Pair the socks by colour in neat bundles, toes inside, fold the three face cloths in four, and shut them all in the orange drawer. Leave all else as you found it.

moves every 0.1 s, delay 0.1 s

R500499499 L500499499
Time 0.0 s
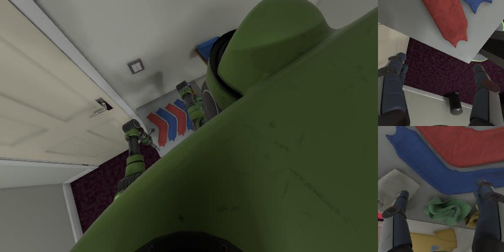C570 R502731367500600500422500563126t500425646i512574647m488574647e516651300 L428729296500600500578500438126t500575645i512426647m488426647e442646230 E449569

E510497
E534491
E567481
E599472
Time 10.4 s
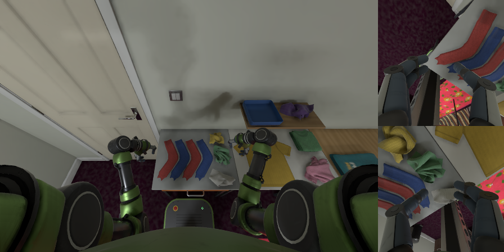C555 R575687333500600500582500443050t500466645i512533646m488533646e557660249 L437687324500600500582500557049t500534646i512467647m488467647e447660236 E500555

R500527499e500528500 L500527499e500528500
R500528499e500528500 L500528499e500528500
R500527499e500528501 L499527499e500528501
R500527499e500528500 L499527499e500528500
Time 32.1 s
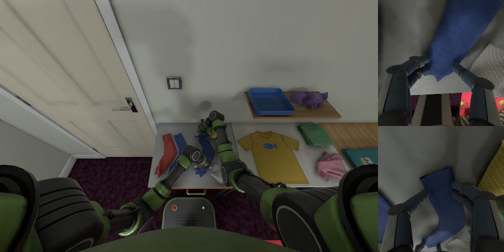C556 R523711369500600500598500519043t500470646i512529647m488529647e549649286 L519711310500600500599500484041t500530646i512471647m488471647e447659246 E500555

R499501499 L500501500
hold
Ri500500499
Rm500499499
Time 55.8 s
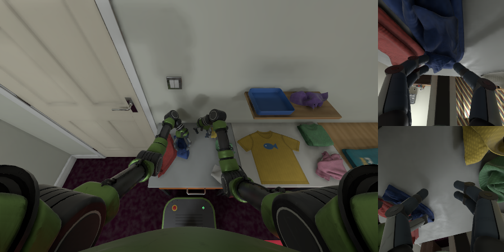C556 R521695367500600499594500467050t500466645i512533647m488533647e549653276 L486707343499579439600500498049t500534646i512468647m488468647e454642295 E500555

hold
hold
hold
hold
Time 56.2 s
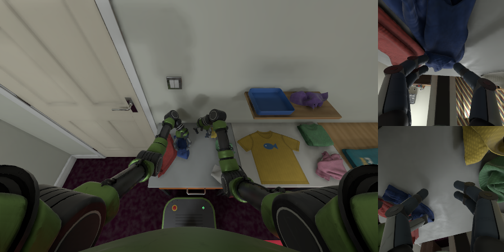C556 R521695367500600499594500467050t500466645i512533647m488533647e549653276 L486707343499579439600500498049t500534646i512468646m488467646e454642295 E500555

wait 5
L499499498
hold
hold
hold
hold
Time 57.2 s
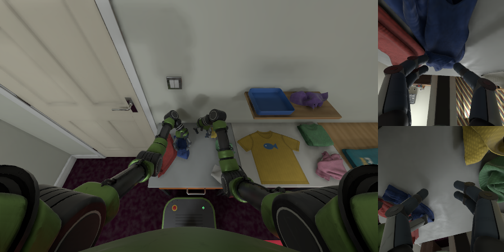C556 R521695367500600499594500467050t500466645i512533647m488533647e549653276 L486707343499579439600500498049t500533646i512468646m488467646e453643295 E500555

hold
L499493502502499501500
L498486504504499501500
L496478505507498501500
L494474504511498502500
L489475497513497502500
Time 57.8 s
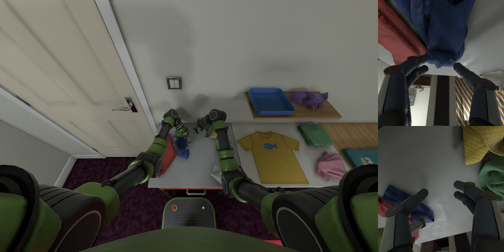C556 R521695367500600499594500467050t500466645i512533647m488533647e549653276 L485702345499582443600501499049t500533646i512468646m488467646e453645291 E500555

L484478488515497501500
L479483477515496501500
L475488469516496501500
L472492463516497501500
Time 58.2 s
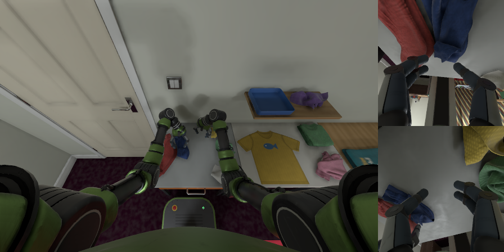C556 R521695366500600499594500467050t500466645i512533647m488533647e549653276 L480696341500590457600502503049t500533646i512468646m488467646e449653277 E500555

L470494461516497501500
L470495460515497501500
L469496460515497501500
L470500460514498500500
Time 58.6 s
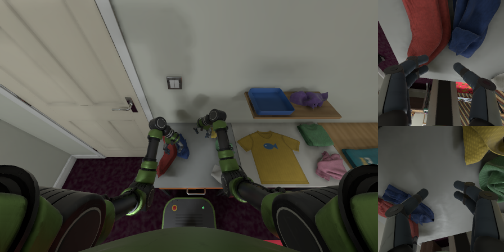C556 R521695367500600499594500467050t500466645i512533647m488533647e549653277 L471694330500597474600502508049t500533646i512468646m488467646e445658256 E500555

L470505460513500500500
L470510461512503500500
L471514462510506500500
L473516465509507500500
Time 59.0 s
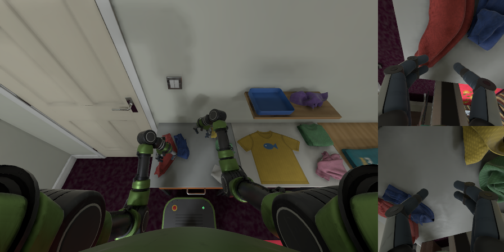C556 R521695367500600499594500467050t500466645i512533647m488533647e549653277 L462696319500599488600501508049t500533646i512468646m488467646e444659240 E500555

L475517468508507500500
L479515473507506500500
L483512478
L490508486503503501500
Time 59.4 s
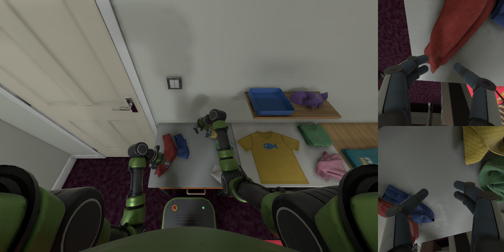C556 R521695367500600499594500467050t500466645i512533647m488533647e549653277 L454701309500600497600500501049t500533646i512468646m488467646e445658225 E500555

L495504493
hold
L499500499500500500500
hold
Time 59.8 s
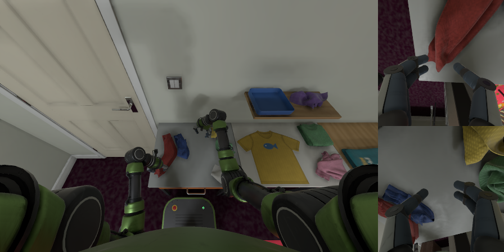C556 R521695367500600499594500467050t500466645i512533647m488533647e549653277 L451703306499600500600501498049t500533646i512468646m488467646e447657221 E500555

R500499499
hold
L500504499500501500500
L500513499500503500500
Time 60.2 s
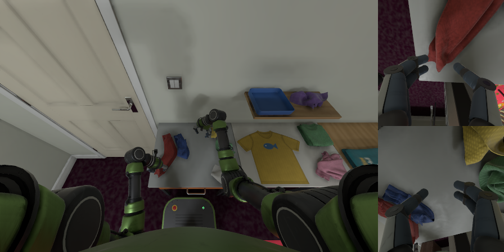C556 R521695367500600499594500467050t500466645i512533647m488533647e549653277 L451703306500600500600500498049t500533646i512468646m488467646e447657221 E500555

L500521499500505500500
L500525499500505500500
L500522499500505500500
L500514499
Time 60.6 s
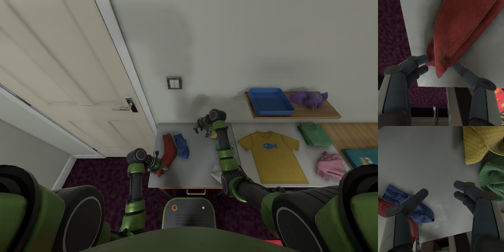C556 R521695367500600499594500467050t500466645i512533647m488533647e549653277 L451710306500600499600500493049t500533646i512468646m488467646e447657222 E500555

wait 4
Lm500501500
hold
L500500500
hold
hold
L500501499t500495500i500505500m500505500
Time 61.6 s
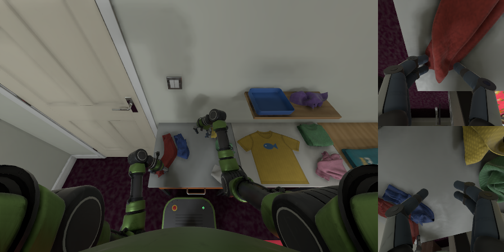C556 R521695367500600499594500467050t500466645i512533647m488533647e549653277 L451712306500600500600500491048t500533646i512468646m488468646e447657222 E500555

hold
Lt500495500
L500502499t500495500i500505500m500505500
Lt500495500i500504500
Lt500495500i500504500m500504500
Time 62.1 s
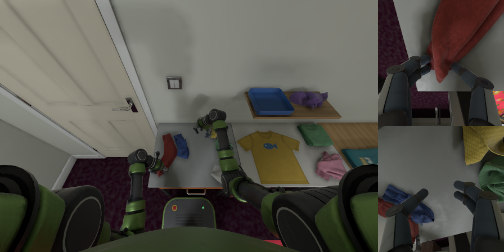C556 R521695367500600499594500467050t500466645i512533647m488533647e549653277 L451712306500600500600500491037t500528646i512473646m488473646e447657222 E500555

L500501499t500495500i500504500m500504500
Lt500495500i500504500m500504500
L500502499t500495500i500504500m500504500
Lt500495500i500504500m500504500
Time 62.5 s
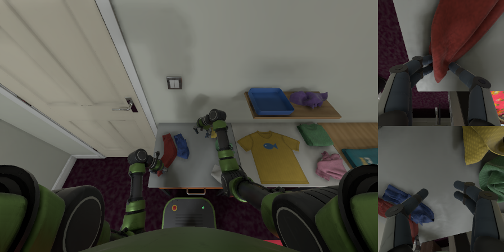C555 R521695367500600499594500467050t500466645i512533647m488533647e549653277 L451712306500600500600500491028t500523645i512478646m488477646e447657223 E500555

Lt500495500i500504500m500504500
Lt500495500i500504500m500504500
L500501499t500495500i500504500m500504500
Lt500495500i500504500m500504500
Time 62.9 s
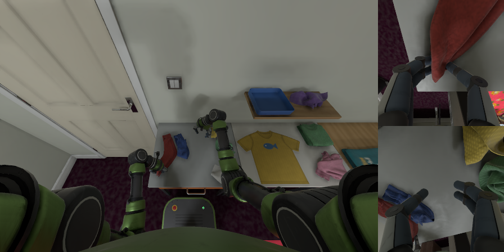C555 R521695367500600499594500467050t500466645i512533647m488533647e549653277 L451712306500600500600500491018t500517645i512482646m488481646e447657223 E500555

L500502499t500495500i500504500
Lt500495500i500504500m500504500
Lt500495500i500504500
Lt500496500i500504500m500504500
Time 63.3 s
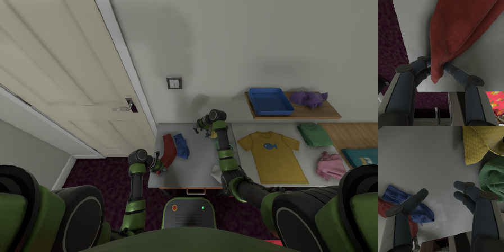C556 R521695367500600499594500467050t500466645i512533647m488533647e549653277 L451712306500600500600500491009t500512645i512486646m488485646e447657222 E500555

Lt500496500i500504500
Lt500496500i500504500m500504500
Lt500495500i500505500
Lt500501500i500505500m500504500
L499502498t500501500i500506500m500505500
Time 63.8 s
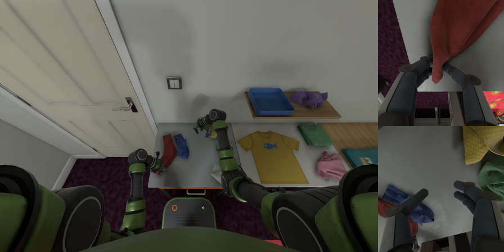C555 R521695367500600499594500467050t500466645i512533647m488533647e549653277 L451712306500600500600500491003t500509646i512490647m488487647e447657223 E500555

Li500507500
L500501498m500506500
Li500502499m500506500
L501502498m500506499
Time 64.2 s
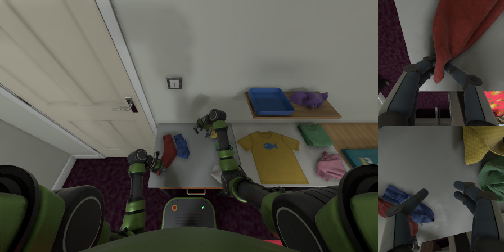C555 R521695367500600499594500467050t500466645i512533647m488533647e549653277 L451712306500600500600500491003t500512647i512493648m488491647e447657222 E500555

Lm500507499
Lt500491496i500507497m500506497
Lt500480490i500516493m500514493
Lt500470482i500524487m500522487
Lt500468480i500526486m500524487
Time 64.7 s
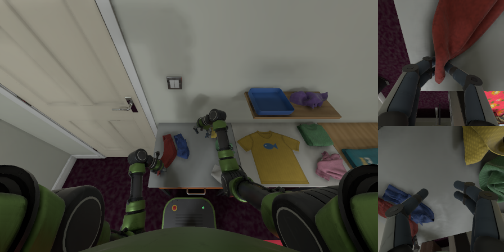C556 R521695367500600499594500467050t500466645i512533647m488533647e549653277 L451712306500600500600500491000t500510645i512494647m488494646e447657222 E500555

Lm500524487
Lt500470481
hold
L500502499
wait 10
L502498501500499500500
L503495503
L504490506501497499500
L505486508501496499500
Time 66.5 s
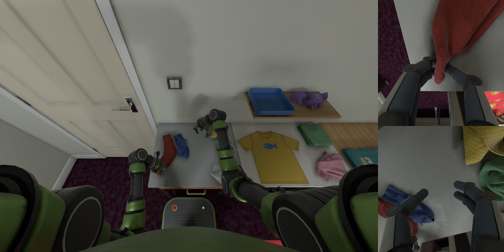C556 R521695367500600499594500467050t500466645i512533647m488533647e549653277 L451711307500600500600500492000t500510645i512494647m488493647e447657223 E500555

L506483510501496500500
L507482512500495500500
L508482515498494500500
L508483517495493500500
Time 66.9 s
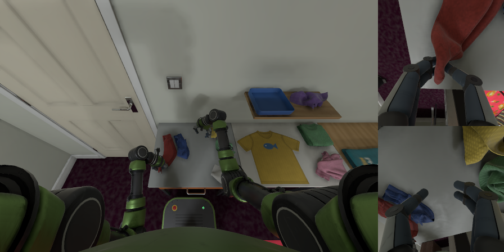C556 R521695367500600499594500467050t500466645i512533647m488533647e549653277 L453706310500600500600500497000t500510645i512494647m488493647e446658225 E500555

L509485519493493500500
L509487520492492500500
L509489521492492500500
L509491521492492500500
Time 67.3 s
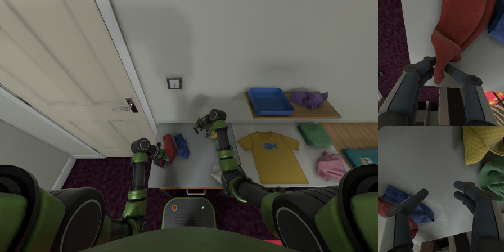C556 R521695367500600499594500467050t500466645i512533647m488533647e549653277 L456701317500600491600500507000t500510645i512494647m488494647e444659236 E500555

L509493523491494500500
L508496523489496500500
L507500524487498500500
L507503525487499499500
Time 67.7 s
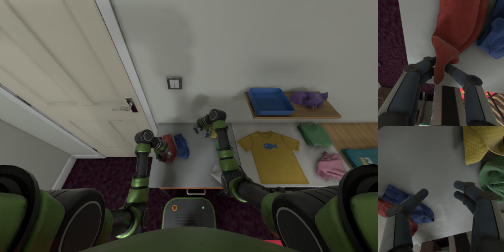C556 R521695367500600499594500467050t500466645i512533647m488533647e549653277 L459700325501598480599502512000t500510645i512494647m488494647e443659249 E500555

L506504525487499499500
L506505525487499499500
L505506523486500499500
L505508523486500499500
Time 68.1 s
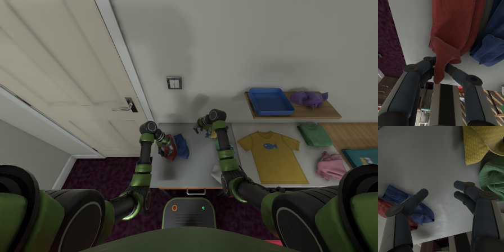C556 R521695367500600499594500467050t500466645i512533647m488533647e549653277 L461702332502594465599502513000t500510645i512494647m488494646e443657264 E500555

L504510522486501499500
L503511520486501499500
L502510518487502499500
L502509517488502498500
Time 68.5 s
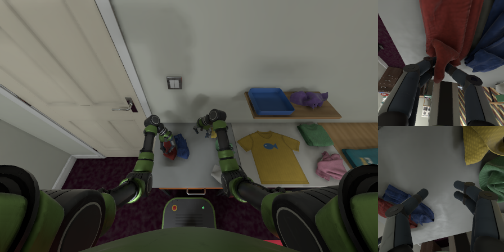C556 R521695367500600499594500467050t500466645i512533647m488533647e549653277 L462705339503586450599503511000t500510645i512494647m488494646e443652279 E500555

L502508514490501498500
L502506511493501499500
L501504506
hold
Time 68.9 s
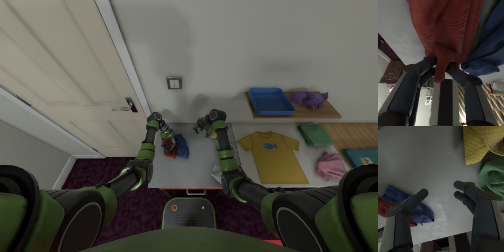C556 R521695367500600499594500467050t500466645i512533647m488533647e549653276 L462707343503581442600503509000t500510645i512494647m488494646e443648287 E500555

hold
hold
hold
L499499502500499500500
L498498505
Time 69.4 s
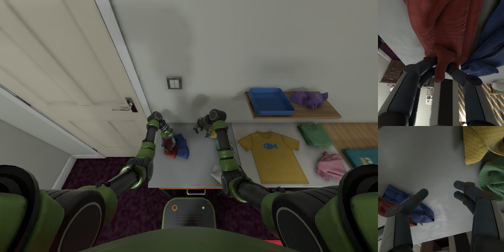C556 R521695367500600499594500467050t500466645i512533647m488533647e549653276 L462708343503581442600503509000t500510645i512494647m488494646e443647289 E500555

L497497509500498500500
L496496512500497499500
L495496515500496499500
L495497516500496499500
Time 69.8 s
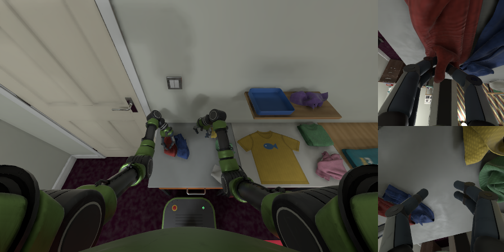C556 R521695367500600499594500467050t500466645i512533647m488533647e549653276 L461707347505581441599502512000t500510645i512494647m488494646e442645293 E500555

L494498517500496499500
L494500517500496499500
L494502517501496499500
L495503515501497499500
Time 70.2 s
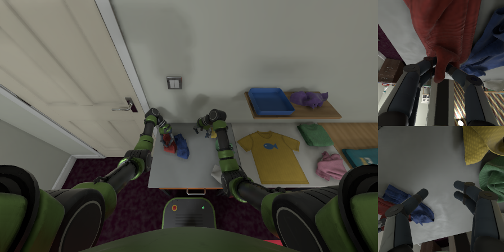C556 R521695367500600499594500467050t500466645i512533647m488533647e549653276 L459707352509581441599501516000t500510645i512495647m488494646e441642297 E500555

L496503512501498499500
L496502509501498499500
hold
L499500502
